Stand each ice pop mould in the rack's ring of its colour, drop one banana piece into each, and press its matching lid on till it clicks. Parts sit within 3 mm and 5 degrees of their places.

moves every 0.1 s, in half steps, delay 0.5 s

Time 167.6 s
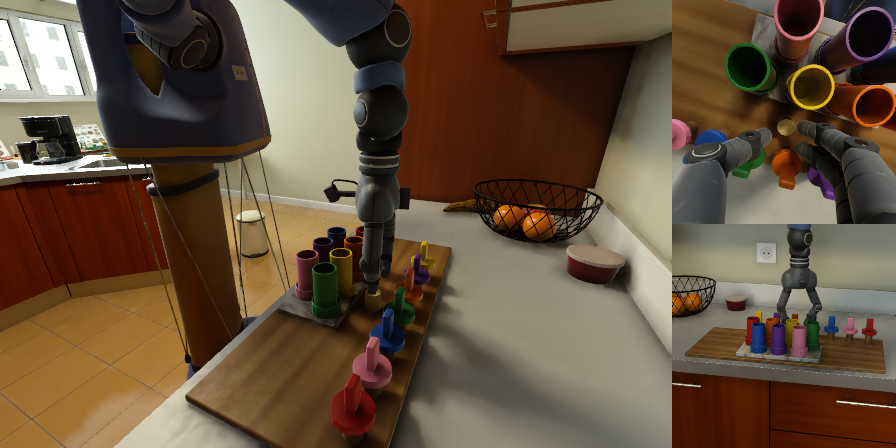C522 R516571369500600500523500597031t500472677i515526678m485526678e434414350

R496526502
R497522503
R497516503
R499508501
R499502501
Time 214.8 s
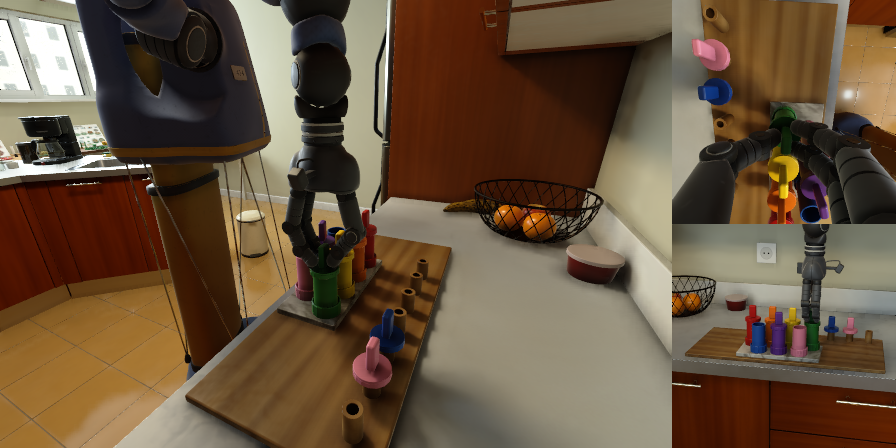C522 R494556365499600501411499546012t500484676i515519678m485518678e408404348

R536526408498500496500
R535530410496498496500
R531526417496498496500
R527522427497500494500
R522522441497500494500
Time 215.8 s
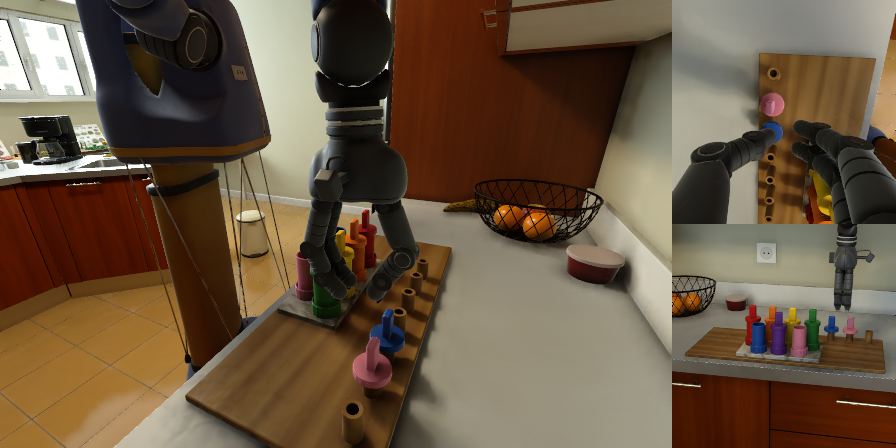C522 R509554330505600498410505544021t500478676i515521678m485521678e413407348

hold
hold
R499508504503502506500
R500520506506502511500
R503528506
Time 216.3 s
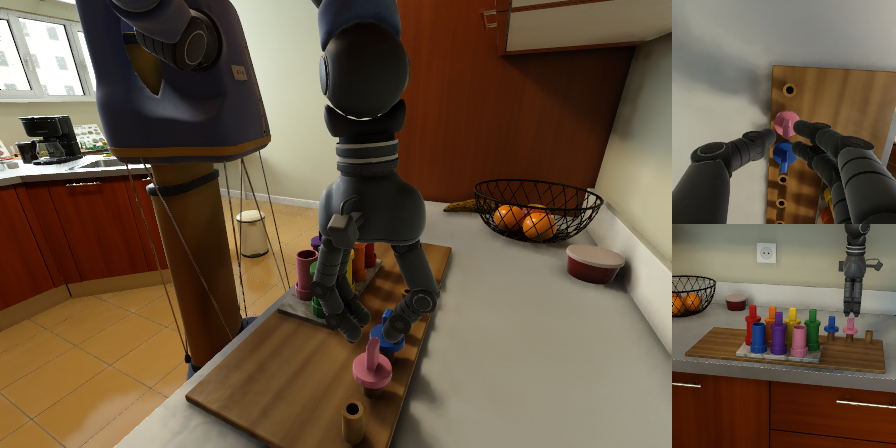C522 R511560325506600497410507543021t500478676i515521678m485521678e416410347

R502530504
R497526503500500500500
R496518502
R497512503
R499506504
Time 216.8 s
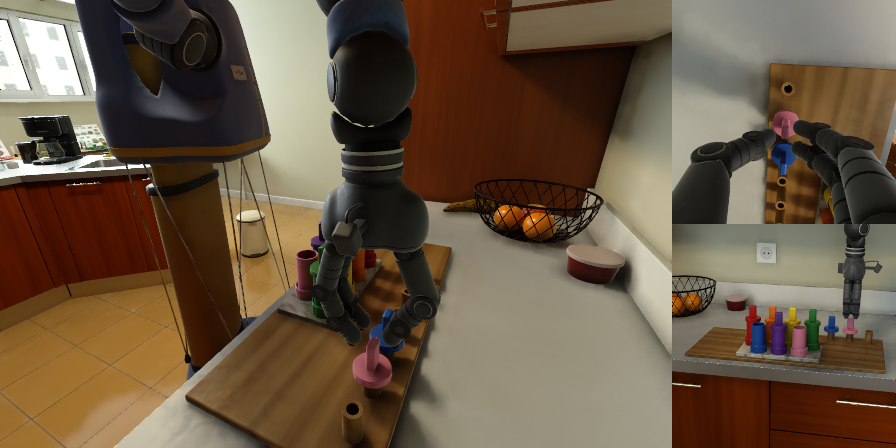C522 R511564326501600500410501544021t500478676i515521678m485521678e423411348

hold
hold
hold
R496500502t500504500i500496500m500495500
R497502500i500495500
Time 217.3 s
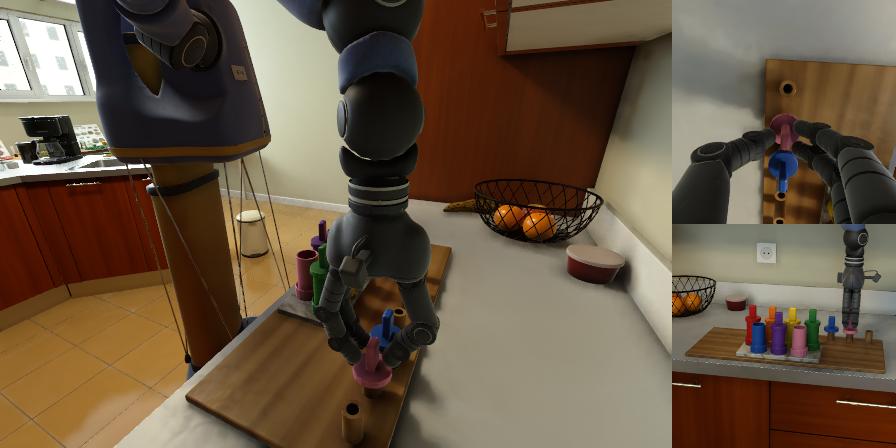C522 R511570326501600500410501544021t500478676i515521678m485521678e425414347

R497500500t500505500i500495500m500495500
Rt500505500i500495500m500494500
Rt500504500i500495500m500495500
Rt500499500i500495500m500498500
Rt500502499i500498499m500498499
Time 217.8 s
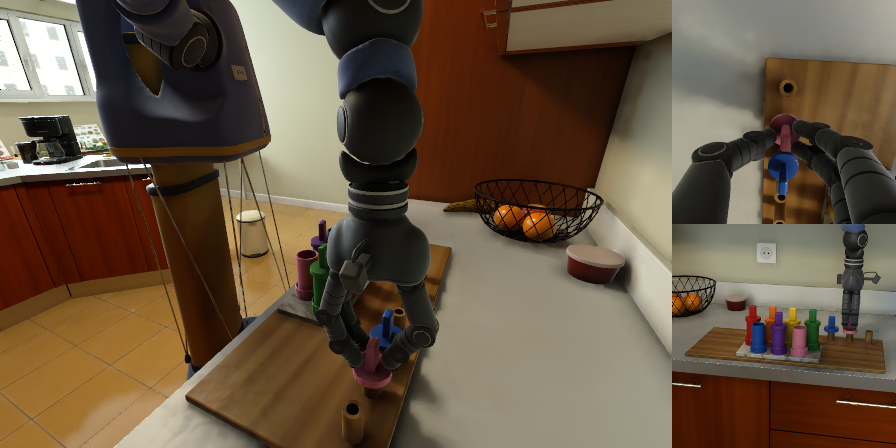C522 R511571326501600500410501544013t500481676i515517678m485517678e425414347

R497492503t500506497i500498498m500496498
R497474503m500497498
R497452506t500506498i500497499m500496499
R490440523m500496499
R479438540
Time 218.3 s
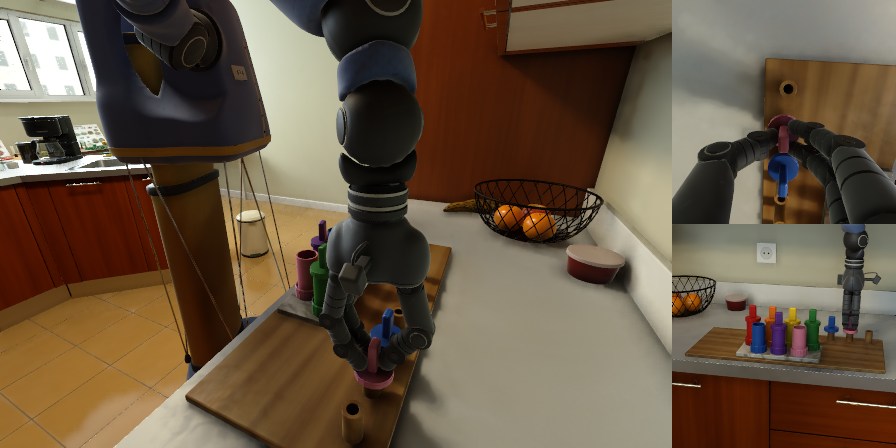C522 R511571325501600500410501544008t500483677i515514678m485514678e425414347

R471434558m500495498
R466428569
R466422572
R467420571
R466424572502500504500
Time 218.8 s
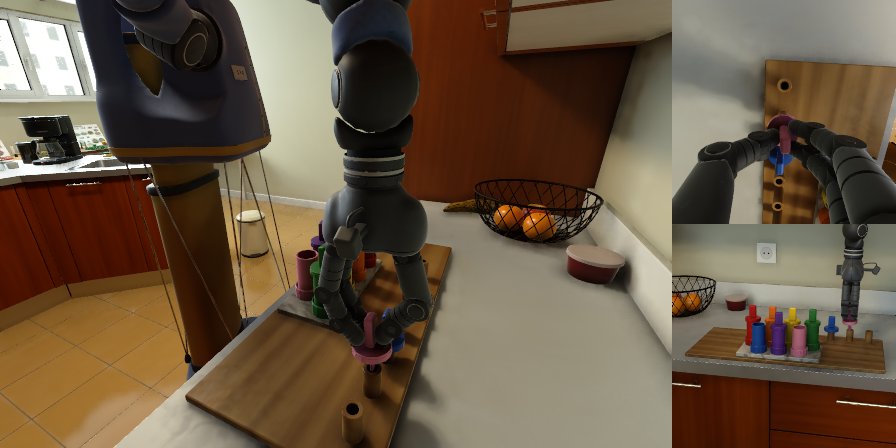C522 R509560330502600499410502544007t500485676i515514678m485514679e418408348

R463430575
R461446584
R457466591
R453490595
R455512592
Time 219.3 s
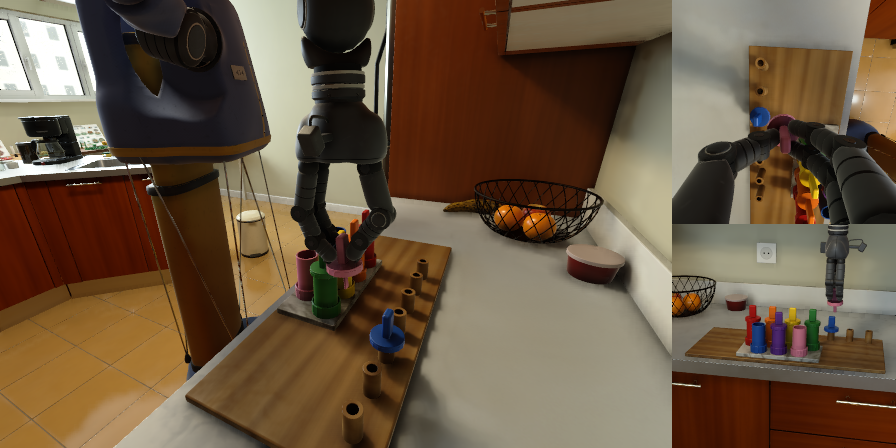C522 R500540348502600499410502544007t500485676i515514678m485514678e404397351

R467542571
R479566543
R489570520e522542479
R496562507e522540482
R497546503
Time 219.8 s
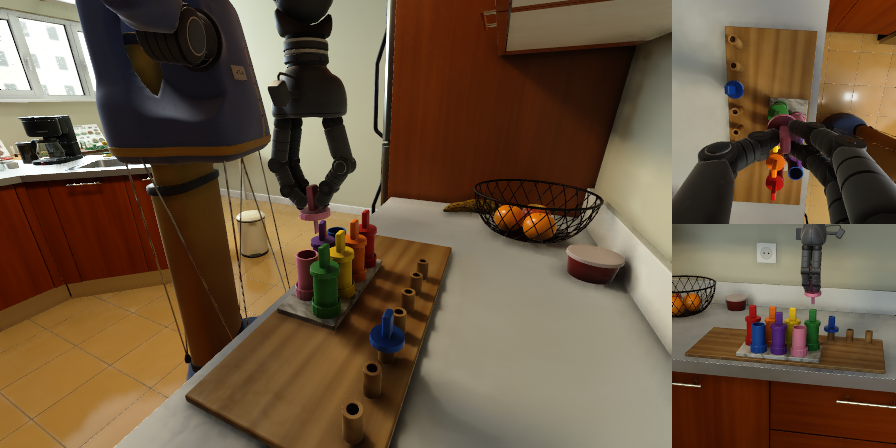C522 R487535373501600499410501544007t500485676i515514678m485514678e395393353

R496532504
R496514504
hold
hold
hold
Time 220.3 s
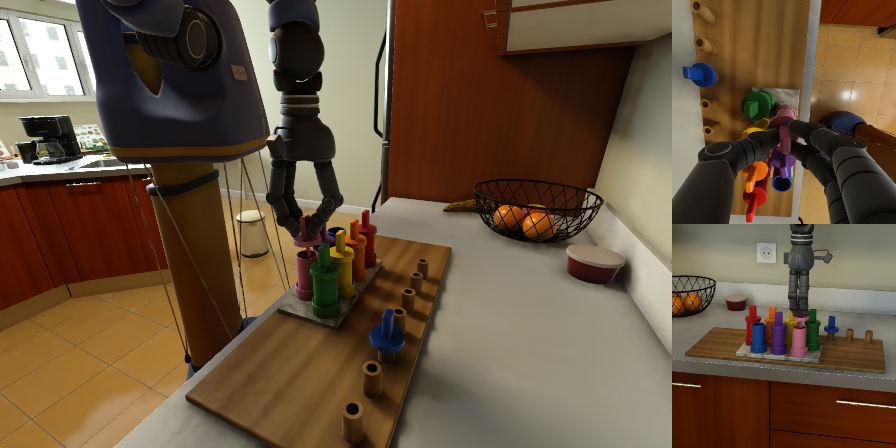C522 R486551377500600500410500544007t500485676i515514678m485514678e401402349

R500498503
R499500504500508500500
R497502506500524500500
R496504507500526500500
R497506506
R497506503
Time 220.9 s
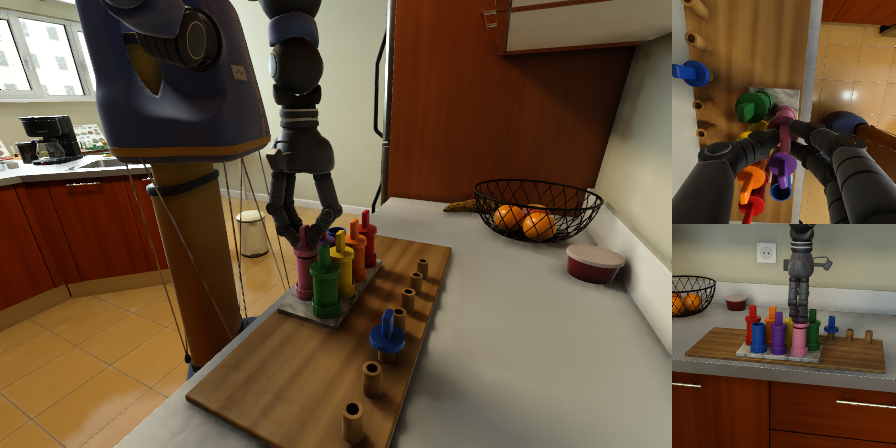C522 R486553377500600500410500544007t500485676i515514678m485514678e402404348

R499506501
R497506503
R499508504
R497508503
R497508503
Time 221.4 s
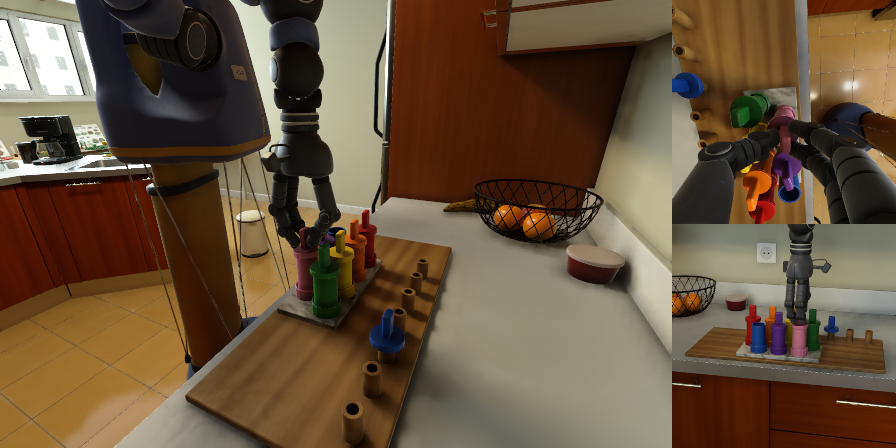C522 R486555378500600500417500556007t500485676i515514678m485514678e402407347

R497512503
R497514503
R497512503
R496512502
hold
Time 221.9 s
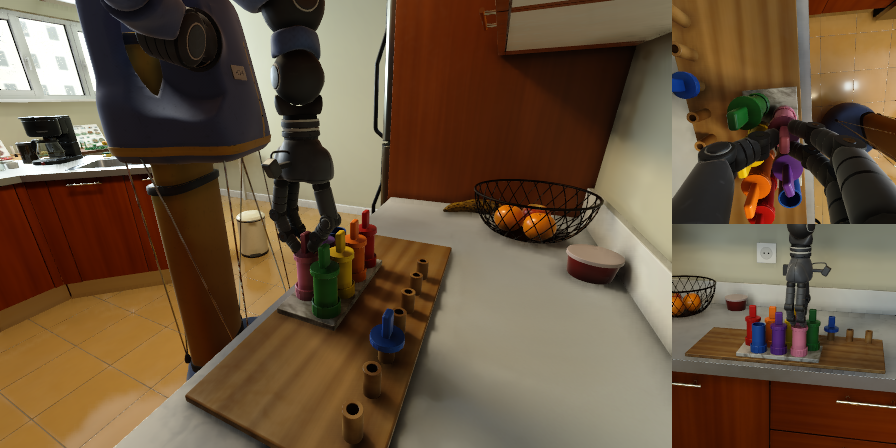C522 R486557378500600500417500556006t500485676i515514678m485513678e403408346

hold
R497504503t500503499m500498499
R497496503t500501500i500499500m500499500
R497496503t500499500i500501500m500501500
R497492503t500498500i500502500m500502500
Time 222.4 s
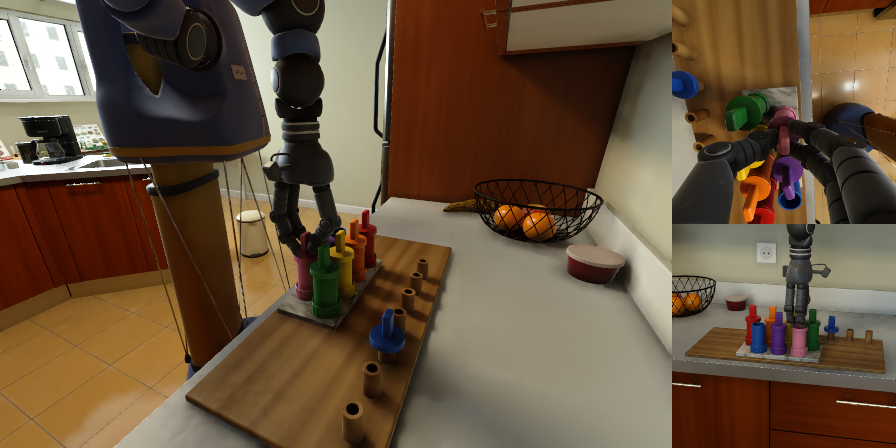C522 R486558378500600500417500556006t500485676i515514678m485513677e403409346

R497474503t500497500i500503500m500503500
R499454501t500496500i500504500m500504500
R510442490499498499500t500497500
R526442472499496499500
R543462450499494499500i500501500
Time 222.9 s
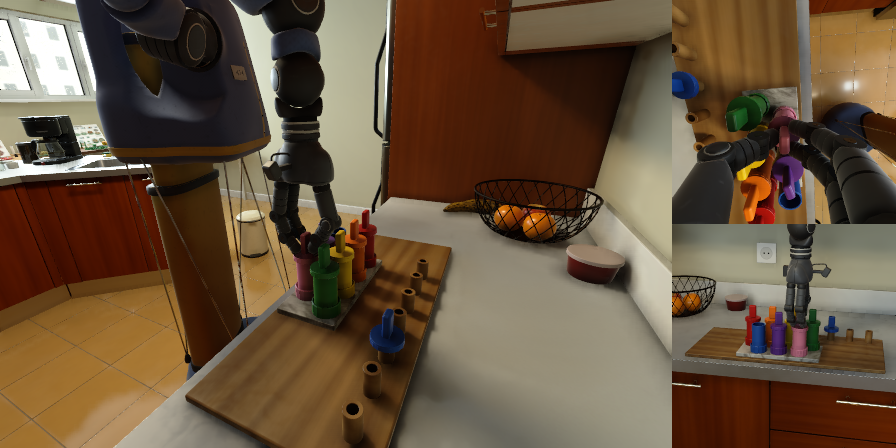C522 R486557377500600500417500556009t500483676i515515678m485514678e402408346

R557484433497494497500i500501500m500502500
R561496423498494496500t500499500i500502500
R561498423498494496500m500502500e537502501
R559504424496492496500t500499500
R560512430496492496500m500501500
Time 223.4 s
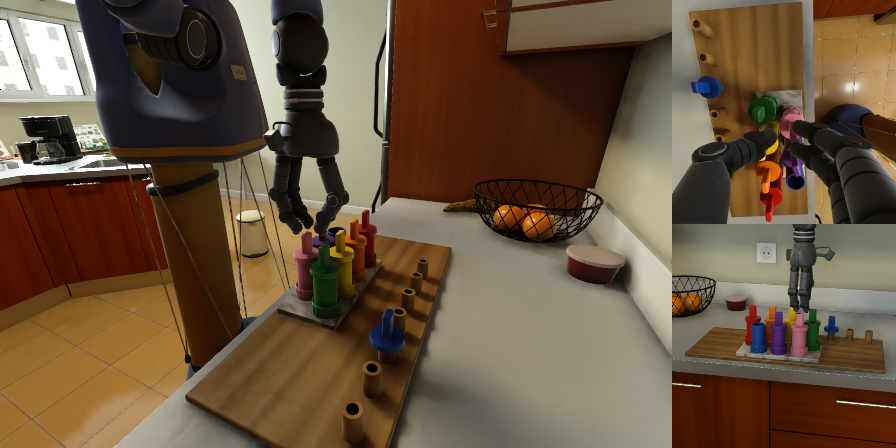C522 R491545371501600499416501554017t500479676i515519678m485518678e401401349

R553524437497494494500
R543532445497494494500
R531538458497494494500
R520540472
R511536485497498497500t500499500
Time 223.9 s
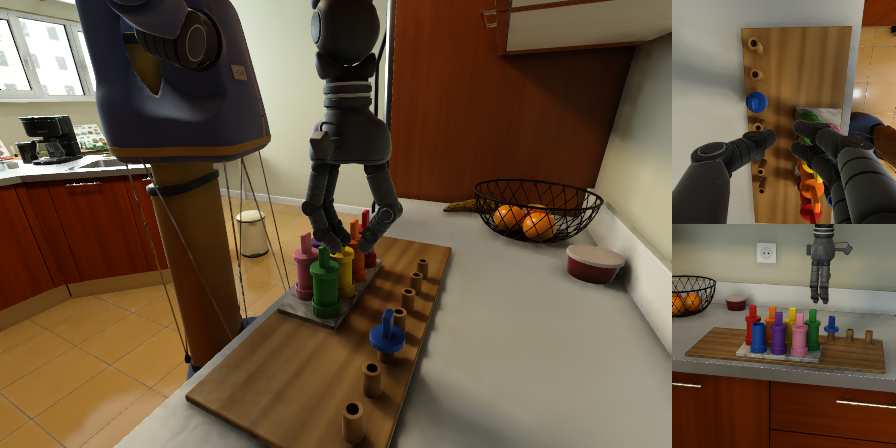C522 R508547350503600498412504548020t500478676i515521678m485520678e413401350

R504528496497498497500
R499514501
hold
hold
hold
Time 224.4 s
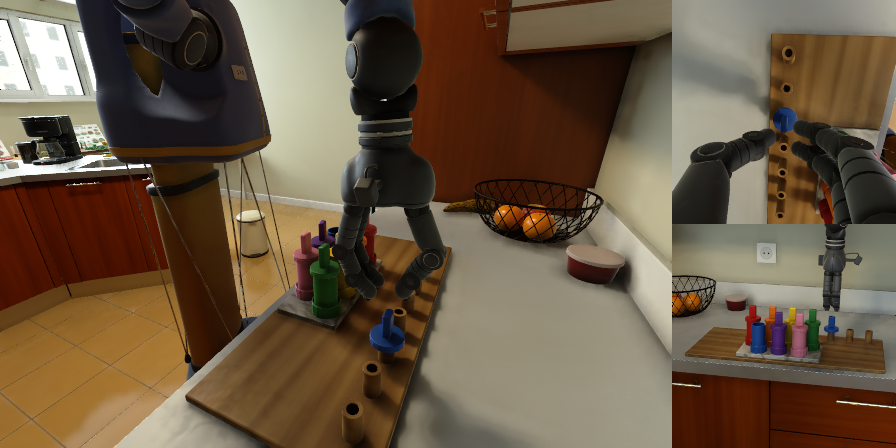C522 R517558339506600497410506544021t500478676i515521678m485521678e422407349

R500510503503500506500
R503522506508500512500
R505528507
R500528503
R496524502500500500500
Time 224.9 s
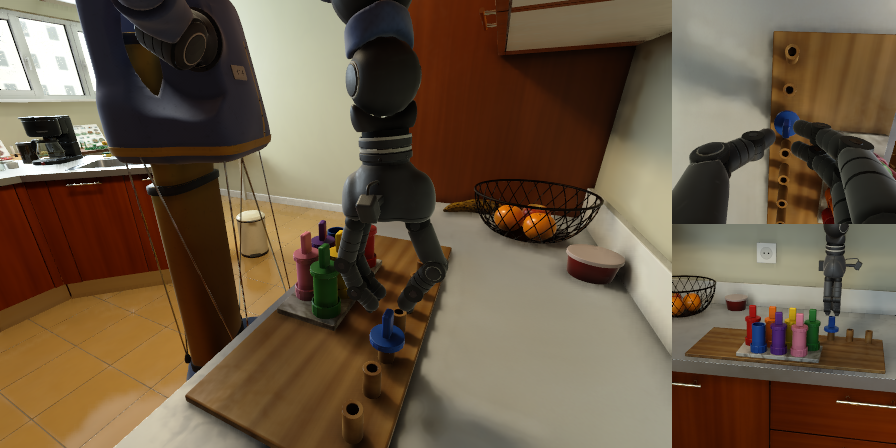C522 R517560339506600497410507544021t500477676i515521678m485521678e422408349

R496518502
R497512503
R499506504
R499502504
hold
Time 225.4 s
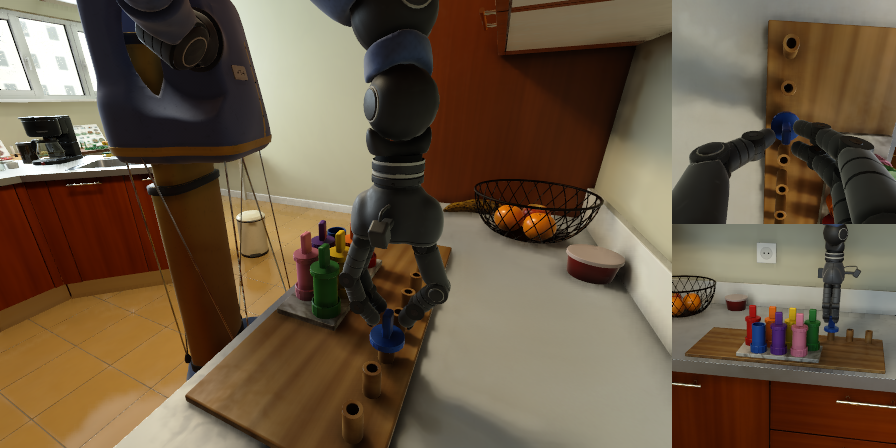C522 R518568340500600500410500544021t500477676i515521678m485521678e431411350

hold
hold
R497498500t500504500i500495500m500495500
R497502500
Rt500504500i500495500
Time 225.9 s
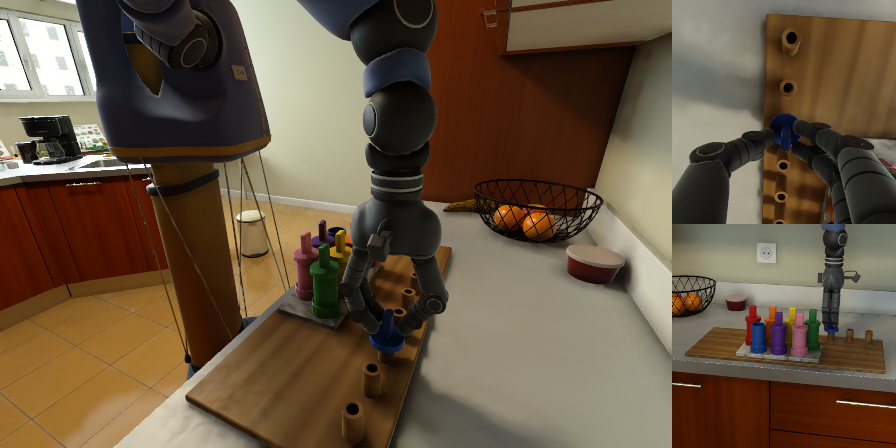C522 R518570340501600500410500544021t500477676i515521678m485521678e433412350

Rt500504500i500495500m500495500
Rt500504500i500495500m500495500
Rt500504501i500495500m500495500
R496496502t500501499i500499499m500499499
R496492502t500503498i500497498m500497498
R497474503t500504497
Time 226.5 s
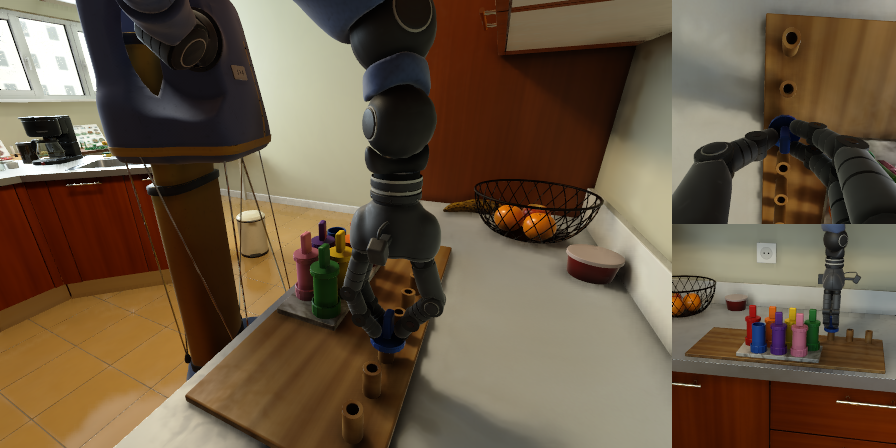C522 R518571339501600500410500544010t500483676i515515678m485515678e433412350

R499454507i500496499
R494444524t500505499m500497499
R486444544t500504499
R480442566
R477438577
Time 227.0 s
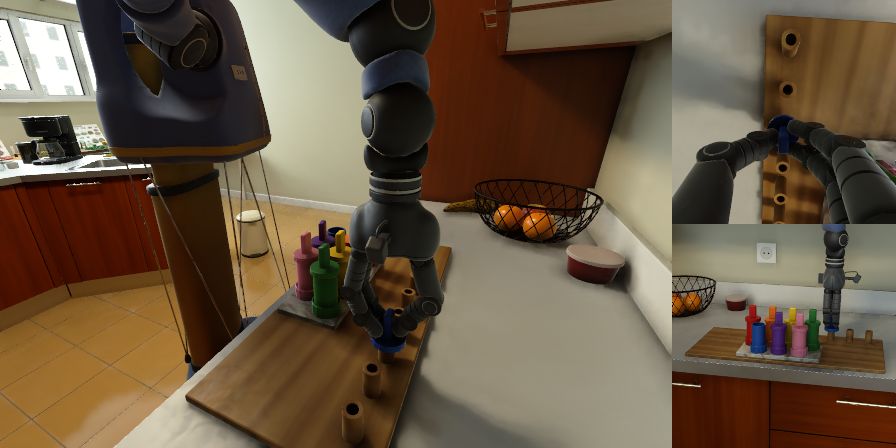C522 R517569339500600500410500544008t500483676i515513678m485513678e431411350

R479432581
R479428579
R479428579
R478430580
R476438584
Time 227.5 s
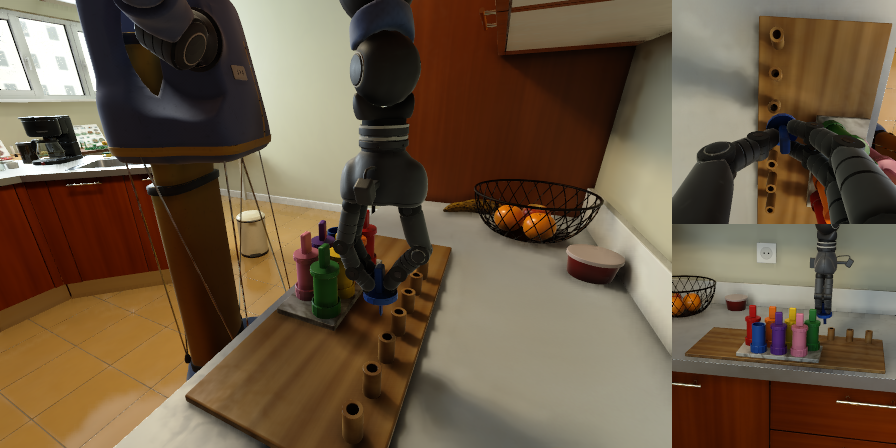C522 R514554352501600500410501544007t500484676i515513678m485514678e423403351

R475450592
R473468597
R473486603
R473504603
R473518597
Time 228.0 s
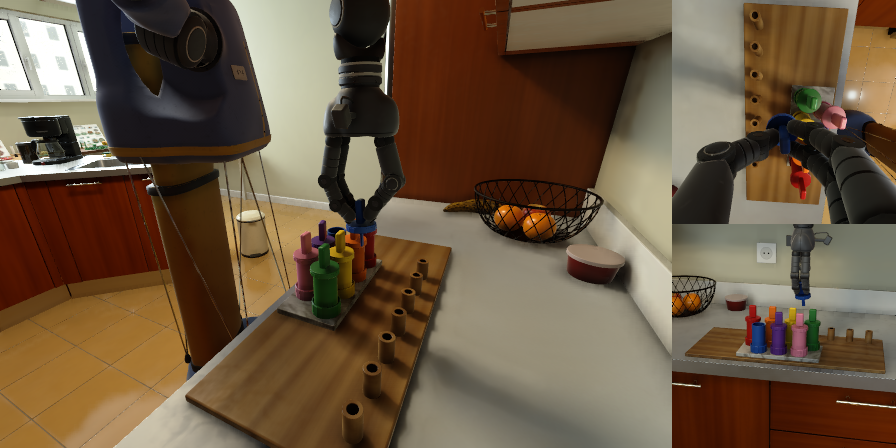C522 R508536373501600499410502544007t500484676i515513678m485514678e415393354

R480542572
R487564543
R492570520
R496562507
R497548503
